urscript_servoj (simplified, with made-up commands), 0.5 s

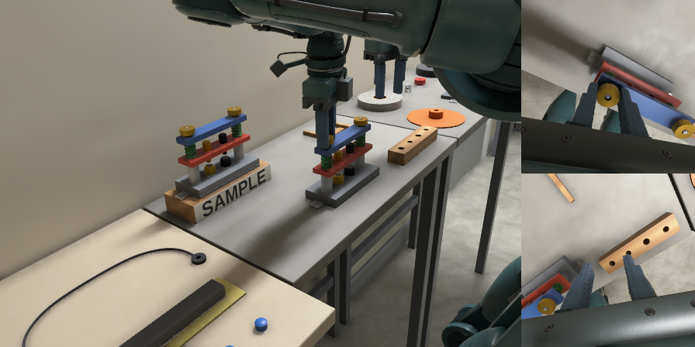R joints 114 48 -119 120 -82 73 91, 387 -190 151, 0 0 -100, -39 -92 0, 39. L joints 104 27 -110 114 -84 73 -81, 378 71 131, 0 0 -100, 26 -97 0, 27. Torso joints 441. Base. Camera -59 717 456, 61 -65 -45, -75 -66 -7
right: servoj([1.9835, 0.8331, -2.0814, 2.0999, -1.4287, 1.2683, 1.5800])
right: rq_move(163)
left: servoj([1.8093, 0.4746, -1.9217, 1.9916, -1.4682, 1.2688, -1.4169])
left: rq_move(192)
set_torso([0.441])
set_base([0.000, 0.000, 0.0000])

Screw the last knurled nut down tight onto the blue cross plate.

right: servoj([1.9845, 0.8333, -2.0811, 2.1013, -1.4285, 1.2688, 1.5810])
left: servoj([1.7711, 0.4868, -1.8785, 1.9970, -1.4951, 1.3057, -2.5947])
left: rq_move(254)
set_base([0.000, 0.000, -0.0001])
